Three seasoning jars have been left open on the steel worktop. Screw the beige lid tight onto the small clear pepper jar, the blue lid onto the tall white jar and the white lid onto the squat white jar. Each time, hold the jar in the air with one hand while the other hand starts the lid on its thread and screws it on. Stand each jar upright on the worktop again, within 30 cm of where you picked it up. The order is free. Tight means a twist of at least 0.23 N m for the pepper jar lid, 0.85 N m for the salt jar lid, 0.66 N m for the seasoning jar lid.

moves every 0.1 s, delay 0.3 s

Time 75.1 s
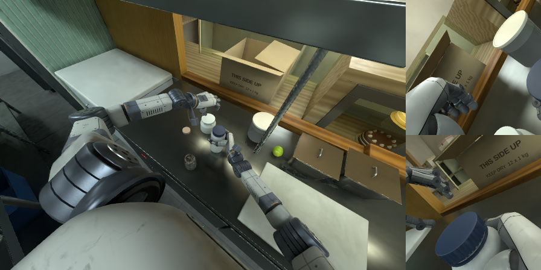C554 R513637348419525553555500584060t515508623i522583625m504583624r488588621l473597606e555599244 L508619373516592536414531460054t515485624i521417626m504415625r487412621l473411609e425571311 E537554

R527480464499491498500l500496502 L479513497497477496500
R509481455499489497500t500503501l500498502 L478512496497477496500
R489487452499488497500l500498501 L476512494497477496500
R473495456499487497500 L475512493497478496500
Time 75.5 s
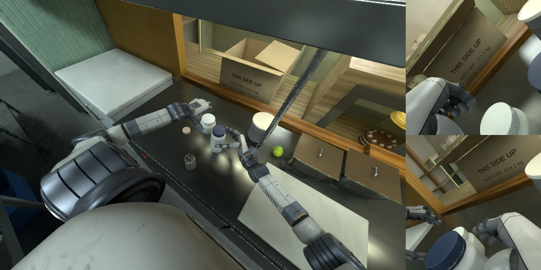C554 R525631339417527548550500587095t515491624i521601625m504601625r487601621l472603603e569598237 L500625372512593535436534432064t515493624i521413625m504413625r487413621l473411609e423582301 E537554

R461511466498488497500 L472513492497478496500
R457525480499490497500l501498501 L470513491497479496500
R457528492500493498500 L470516492498485497500
R464523500500496499500 L473518493499493499500
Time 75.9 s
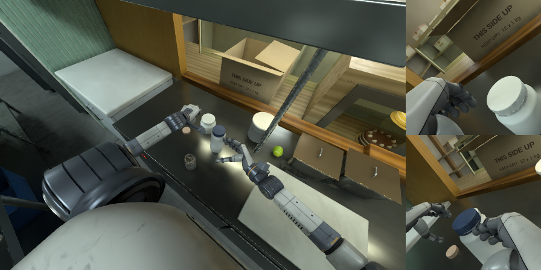C554 R518627319411532532534500594092t515493625i521600625m504600626r487601621l472600604e583593225 L489631370506594534466534412065t515493624i521413625m504413625r487413621l473411609e426594288 E537554

R479513501 L484512496
R494504501
hold
L501500500
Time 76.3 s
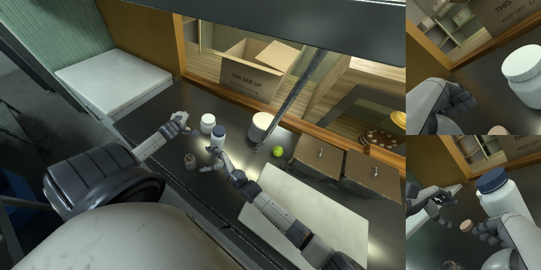C554 R501638315409534524525500597092t515493625i521600625m504600626r487601621l473598605e574599228 L476638366504595532484532407065t515493624i521413625m504413625r487413621l473411609e426598276 E537554

R500499500
hold
R493507501t500504500i500494500m500496500r500494500l499497502 L501508506495500501500
R480520503500499501500 L503521517485499502500
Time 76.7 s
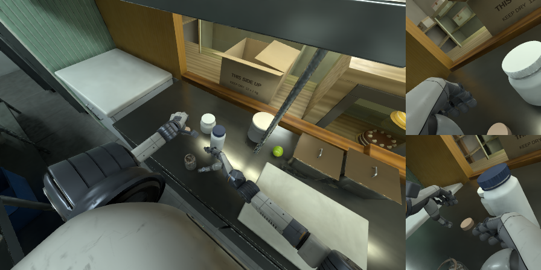C554 R500638315409534524525500597092t515493625i521600625m504600626r487601621l473598605e573600228 L476638366504595532484533407065t515493624i521413625m504413625r487413621l473411609e426598275 E537554

R470525506i500495500m500496500r500494500 L503529522479498502500
R466521508499499500500t500503500i500498500m500496500 L502532520479498502500
R469515507i500497501m500499500 L501529512485499502500
R477510505t500518501i500489501m500495500 L500523504493500501500
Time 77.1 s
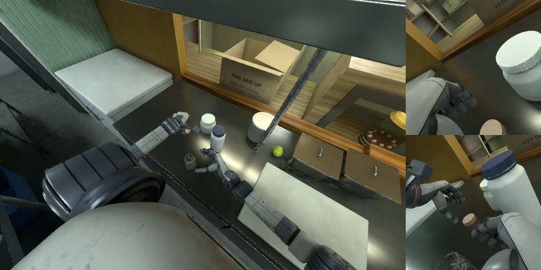C554 R495644316409534523524500597084t515497625i521595625m504597626r487596621l472596607e569601231 L477644370501598518484518403065t515493624i521413625m504413625r487413621l473411609e427597283 E537554

R486505503t500506501i500496501m500498500 L500516500
R494502501t501522500i500490500m500493500
Rt500492499i500507499m500501500
L500501499
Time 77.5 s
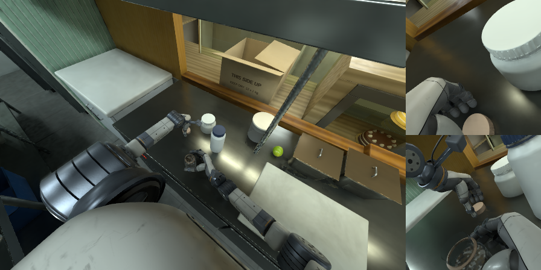C555 R483649319409534522524500597068t515506626i521587626m504593626r487594621l472595607e556604236 L477656374499600499485499401065t515493624i521413625m504413625r487413621l473411609e435596295 E537554

Rt499486498
hold
Li501500500
hold
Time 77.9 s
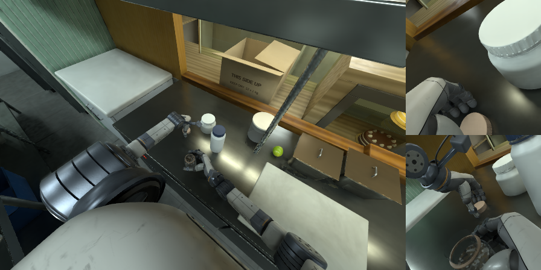C554 R482650319409534522524500597073t515504625i521592626m504593626r487594621l472595607e554604237 L477657374499600500485500401065t515493624i521413625m504413625r487413621l473411609e435597294 E537554

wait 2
Rt500507501i500495500m500495500r500494500l501496502 Lt500494500i500505500m500505500r500505500l500504500
hold
Ri500495500m500495500r500495500 Li500505500m500505500r500505500l500504500
Rt500503500i500495500m500495500r500495500l500493501 L500501500500500500500t500496500i500505500m500505500r500505500l500504500
Rt500502500i500495500m500495500r500495500 Lt500496500i500505500m500505500r500505500l500504500
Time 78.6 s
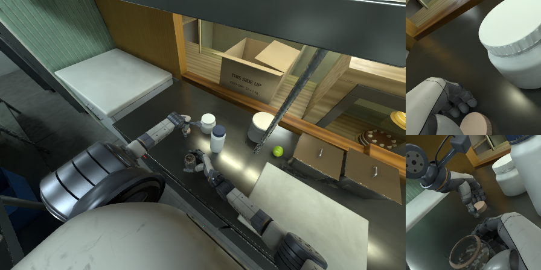C554 R482650319409534522524500597076t515501624i521592625m504592626r487593621l472594607e554604237 L477657374499600500485500401063t515492624i521413625m504414625r487414622l473412609e435597294 E537554

Rt500502500i500495500m500495500r500495500l500494500 Lt500496500i500505500m500505500r500505500l500504500
Rt500503500i500495500m500495500r500495500l500496500 Lt500496500i500505500m500505500r500505500l500504500
Ri500495500m500495500r500495500l500495500 Lt500496500i500505500m500505500r500505500l500504500
Rt500503500i500495500m500495500r500495500l500495500 Lt500496500i500505500m500505500r500505500l500504500
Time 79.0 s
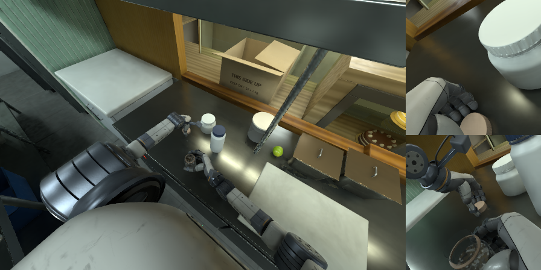C554 R482650319409534522524500597062t515508625i521585625m504585626r487585621l473586609e554604237 L477657374500600500485500401051t515486624i521418625m504421625r487421622l473418609e435597294 E537554

Rt500503500i500495500m500494500r500495500l500495500 Lt500501500i500505500m500499500r500505500l500504500
Rt500503500i500495500m500494500r500495500l500495500 Li500505500r500505500l500504500
Rt500504500i500495500m500494500r500495500l500495500 Li500505500r500505500l500504500
Rt500499500i500495500m500500499r500501500l500495500 Li500505500r500505500l500504500
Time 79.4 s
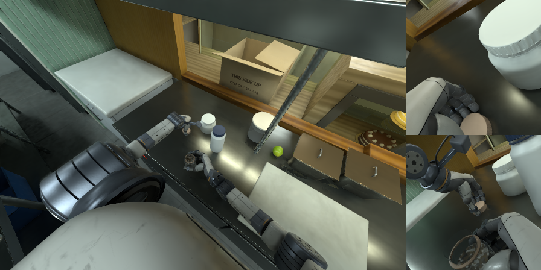C554 R482650319409534522524500597053t515510625i521579625m504579626r488579621l473580609e554604237 L477657374500600500485500401044t515483624i521423625m504426625r487427622l473423609e435597294 E537554

Ri500495500r500501500l500495500 Li500505500r500505500l500504500
Ri500495500l500495500 Li500506500r500505500l500505500
Rt500501500i500499500l500498500 Li500506500r500505500l500505500
Rt501519497i500493498m500495499r500498500 Lt500497500i500501500r500497500l500499500
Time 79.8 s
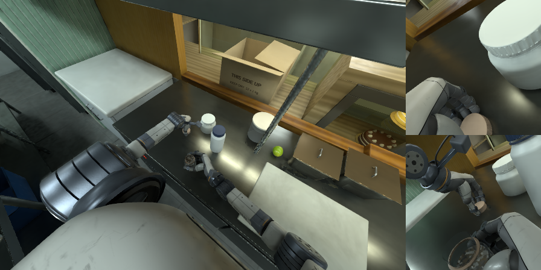C554 R482650319409534522524500597047t515511625i521573625m504575626r487575622l473573609e554604237 L477657374500600500485500401044t515484624i521427626m504424625r487433622l473428609e435597294 E537554

Rt503538491i500485495m500491498r500496499l500499500 Lt500490499i500503499m500502500r500495500
Rt504548484i499477492m500488497r500494499l500498500 Lt501483498i499506498m500504499
Rt502542486i499476492m500488497r500493499l501496500 Lt501482497i499509498m500504499
Rt500536487i499476492m500486496l502495499 L500501500r500501499
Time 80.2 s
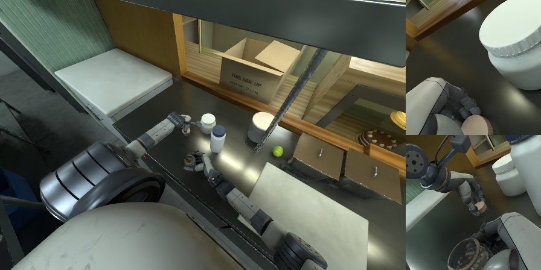C554 R482650319409534522524500597046t515511625i521570625m504575625r487576622l473570609e554604237 L477657374500600501485501401044t515486624i521430626m504424625r487436622l472433609e435597294 E537554

Rt500537487i500475492r501493499 Lt502483497i500512498m500505499r500503499l500502500
Rt500539485i500474491m501486496r501493499l503495499 Lt502484497
Rt500540485r501493499 Lr500501500
Rt499541485i499476492
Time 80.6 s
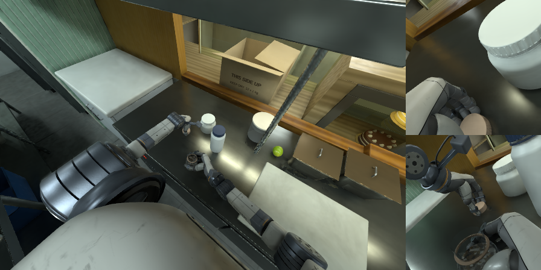C554 R482649319409534522524500597034t518521624i520568624m504572624r487574621l471570609e554604237 L477657374500600500485500401039t514481624i521429626m504425625r487432622l472430609e435597294 E537554

R500498500 L500496500
R500494500 L500487500
R501489500t498538486i499478492m500488496l503496500 L500472501501500499500t501486497i499511497m500504499
R502485500t497531491i499482494m500490497r500494499 L500457501503501498500t501488499i499509498m500503500
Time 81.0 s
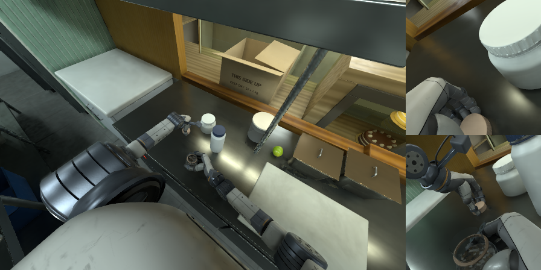C554 R482650319409534522524500597034t518519624i521567624m504571625r488573621l472570609e554604237 L477657374500600500485500401039t515482624i522429626m504426625r487433621l472432609e435597294 E537554

R508486500t496529492i499483495m500491497l504497500 L501448500505502497500
R517490501501502499500t497534490i499481494m500490497r501494499 L503445498507502495500t501486498i499510498r501501500
R525493500501503498500t498538487i499479493m500489496 L512447492508502495500t501484497m501503499e484489497
R529494499501504498500t499542485i499477492m500487496r501493498l503497499 L526453483509503495500t502482496i499511497m501504498r500502500
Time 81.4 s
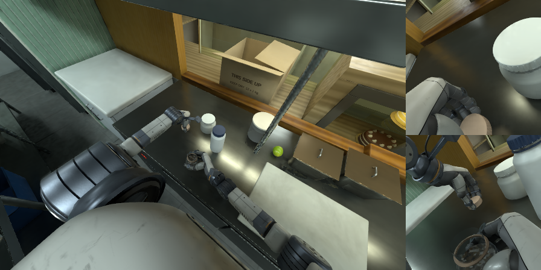C555 R483646319409534522524501597034t517519624i521566625m504570625r487573622l472570609e556604235 L477645374501600502484502401039t515482624i521429626m504426625r487433621l472432609e431594294 E537554

R532494500502506498500i500477492l503498499 L536461476508503495500
R531495500502506497500l503497499 L541468473507503495500t501483497m500504499
R531496500501506497500 L544472471506504496500
R532495501501507497500 L545476469504504497500
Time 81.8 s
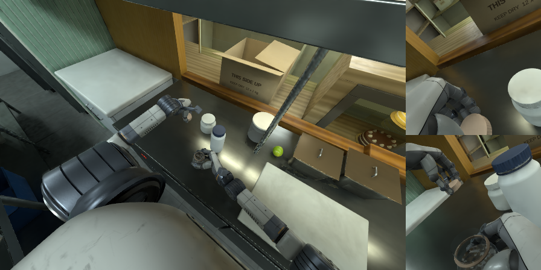C554 R493642319411536527528499596034t516519624i520566624m504570625r488573622l473570609e563604230 L484622370508599515481516403039t515482625i521429626m504426625r488433622l472432609e425590293 E537554

R531495502502507497500 L545482467501504498500
R531494503502507497500 L545487463499504498500
R530494504501506497500 L543493461498503499500
R530493505501506497500 L541499458497503500500e538513502
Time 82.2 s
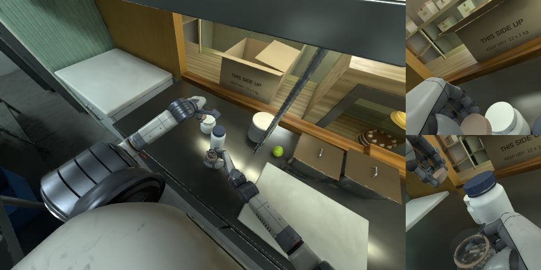C554 R507640320415539536537495593034t516519624i521566625m504570625r488573621l474571609e567604222 L502610357515596523478526406039t515482624i521429626m504426625r487434622l472432609e432595294 E537554

R530493507502506497500 L540504456496504501500
R528493506501505497500 L538508456495503501500
R525493506501503498500l501497500 L533513461496502501500
R523494506500502499500 L525519470497502501500
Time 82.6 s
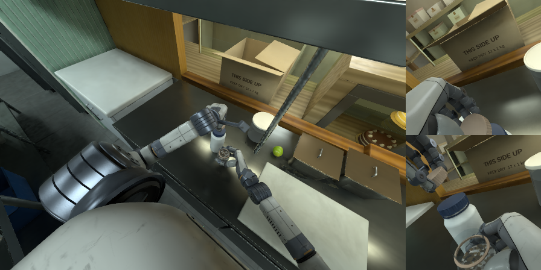C554 R521638322421542545546491588034t516519624i522566625m504570625r488573621l473571609e570604218 L521606340517597520473524407039t515482624i521429626m504426625r487434622l472432609e449602296 E537554

R516497504 L515517481
R507498502 L506508492t500486497i500510498
L501502498t500488498i500509498m500503499
hold
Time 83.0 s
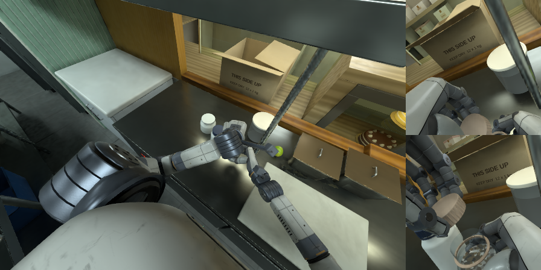C554 R532635325425544550550489586034t515519624i522566625m504570625r488573621l473571609e574601218 L535612323516598514470518406039t515482624i521429626m504426625r487434622l472432609e462607291 E537554

hold
hold
hold
R499500500m501487495l502496500
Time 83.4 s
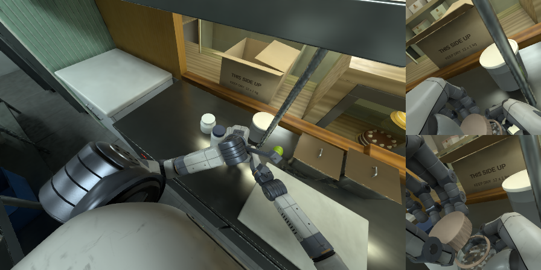C554 R534635325425544550551489586034t515519624i522565625m504570625r487573621l473571609e576600218 L537614321516598513470518406039t515482624i521429625m504426625r487434622l472432609e463607289 E537554

hold
Rt501536486i498483495m501486495r501492498l503494499
hold
hold
R499505499500500499500
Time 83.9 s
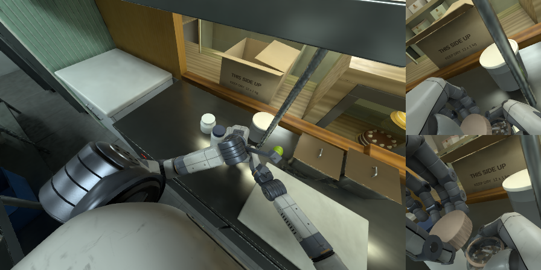C554 R534635325425544550550489586018t514527622i521558622m504565623r488572621l472572609e576600218 L537614321516598513469518406039t515482624i521429625m504426625r487434622l472432609e463607289 E537554

R499511499500500498500
R500516499500501496500
R500518499500501494500
R499518498500501493500
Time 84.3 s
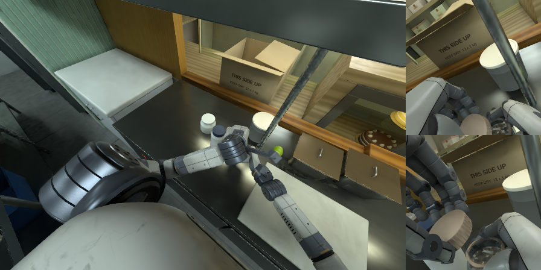C554 R534636325426545550550489586019t514527622i520559624m504563624r488570621l472571609e575601218 L537614321516598513469518406039t515482624i521429625m504426625r487434622l472432609e463607289 E537554

R499516498500501492500t503535487i500483493m500491496r500493499l505494499
R500514498499500494500
R500511500499500496500
R500508500500500498500
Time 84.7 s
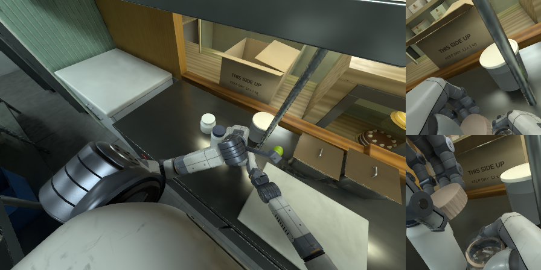C554 R534643325430550551550485585019t514527622i520559624m504563624r488570621l472571609e571603218 L537614321516598513469518406039t515482624i521429625m504426625r487434622l472432609e463607289 E537554

R500506499t503535487i501485495r501492498
hold
hold
R500500501
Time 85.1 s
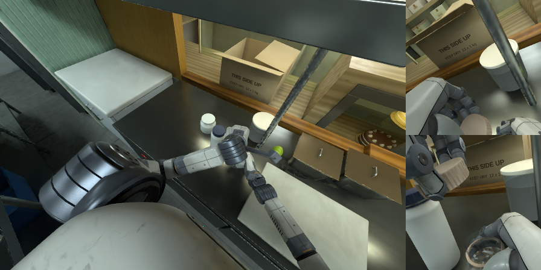C555 R534649324433555550549482585018t514526622i519558623m504562623r487570621l473570609e568605218 L537614321516598513469518406039t515482624i521429625m504426625r487434622l472432609e463607289 E537554

hold
hold
hold
hold
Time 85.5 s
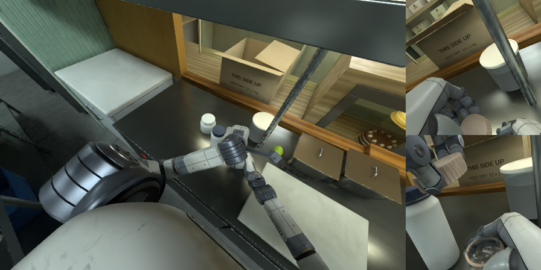C554 R534650324433555550549482585018t515526622i522557623m504562623r488570621l473571609e568605219 L537614321516598513469518406039t515482624i521429625m504426625r487434622l472432609e463607289 E537554

hold
R501499499
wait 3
R500501500
R500502500
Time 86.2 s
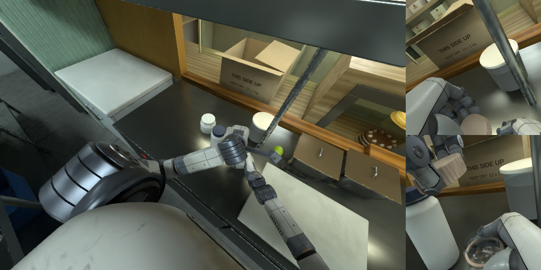C554 R534650324433555550549482585018t515526622i522557623m504562623r488570621l473571609e568605219 L537614321516598513469518406039t515482624i521429625m504426625r487434622l472432609e463607289 E537554

R500503501
R500504500
R500499499
hold
hold
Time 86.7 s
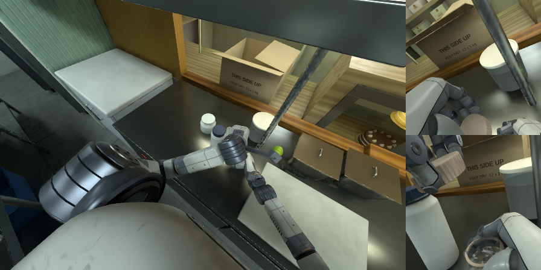C554 R534650324433555551549482585018t515526622i522557623m504562623r488569621l473570609e568605219 L537614321516598513469518406039t515482624i521429625m504426625r487434622l472432609e463607289 E537554

Rt503535487i498487495l502495499
hold
hold
R500500501t501518495i500493498m500495498r500496499l502498500
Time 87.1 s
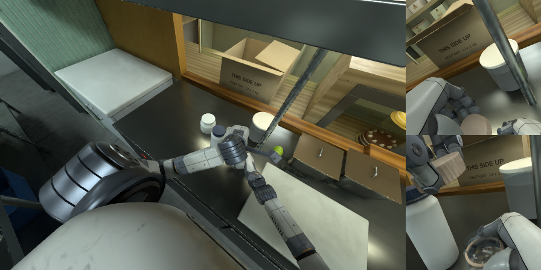C554 R534650324433555550549482585018t515526622i522557623m504562623r488569621l473570609e568605219 L537614321516598513469518406039t515482624i521429625m504426625r487434622l472432609e463607289 E537554

Rt499500500i501500500m500501500r500501500l501501500
R500500500t499498500i501502500m500502500r500503500l501503500
Rt500498500i500504500m500505500r500505500l500505500
Rt500491501i500516502m500514501r500511500l499511501
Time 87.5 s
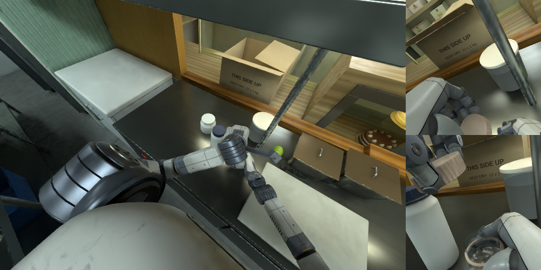C554 R534650324433555550549482585019t516525623i521558623m504562623r488569621l473570609e568605219 L537614321516598513469518406039t515482624i521429625m504426625r487434622l472432609e463607289 E537554

Rt500475501i500534501m500525501r500519501l500522499
Rt499478501m500522501r500517501l500517499
Rt500489500i500516500r500510500
Rt500499500m500505500
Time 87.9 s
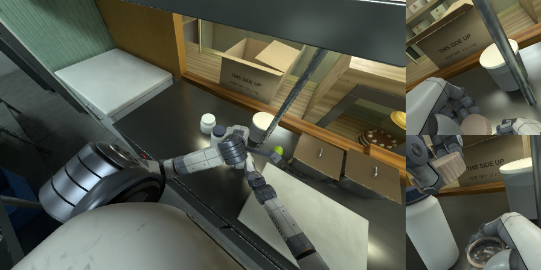C554 R534650324433555550549482585037t516518623i522569625m504572624r488578621l472579609e568605219 L537614321516598513469518406039t515482624i521429625m504426625r487434622l472432609e463607289 E537554

hold
R502500499500500503500i499499500
R505500497499500508500
R508501495499500512500 Lt501488498m500502500
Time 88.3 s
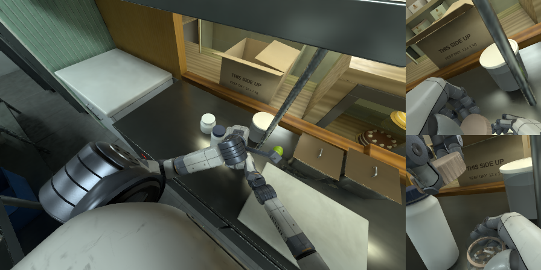C554 R534650324433555550549482585074t515502624i522592625m504591625r488591622l472593608e568605219 L537614321516598513469518406039t515482624i521429625m504426625r487434622l472432609e463607289 E537554

R511502493499500515500
R512502493498500516500
R511502494498500513500
R506501496499500508500
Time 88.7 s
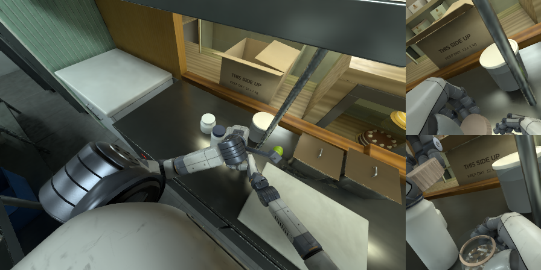C554 R536650323426546550551490585074t515502624i521591625m504591625r488591622l472593608e572602220 L537614321516598513469518406040t515482624i521429625m504426625r487434622l472432609e463607289 E537554

hold
R500500500
hold
hold
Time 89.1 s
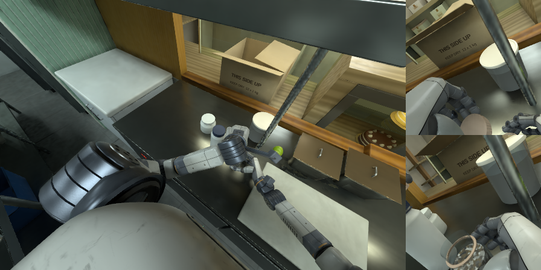C554 R540650320420534549552500585074t515502624i521591625m504591625r488591622l472593608e578598222 L537614321516598513469518406040t515482624i521429625m504426625r487434622l472432609e463607289 E537554

Rt500506500i500494500m500495500r500495500l500496501
hold
Ri500494500m500495500r500495500l500495501
Rt500505500i500494500m500495500r500495500l500494500
Rt500505500i500494500m500495500r500495500l500494500
Rt500505500i500495500m500495500r500495500l500495500
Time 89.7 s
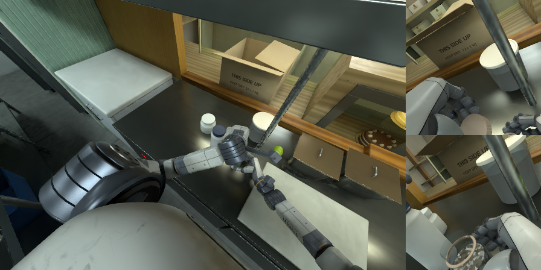C554 R540650320420534549552500585065t515506624i521586625m504587625r488588622l472589609e578598223 L537614321516598513469518406040t515482624i521429625m504426625r487434622l472432609e463607289 E537554

Rt500504500i500495500m500495500r500495500l500495500
Rt500504500i500495500m500495500r500495500l500495500
Rt500504500i500495500m500495500r500495500l500495500
Rt500509500i500497500m500499500r500495500
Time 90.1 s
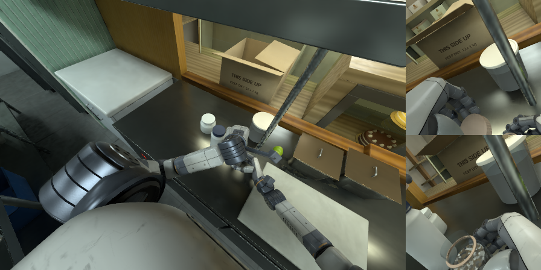C554 R540650320420534549552500585054t515512624i521580625m504582625r488582622l472582609e578598223 L537614321516598513469518406040t515482624i521429625m504426625r487434622l472432609e463607289 E537554

Rt501527495i500489498m500495499
Rt503543487i500480496m500491498r500495499
Rt504546484i500477494m500488497r500493499
Rt503546483i499474493m500485496l500497500
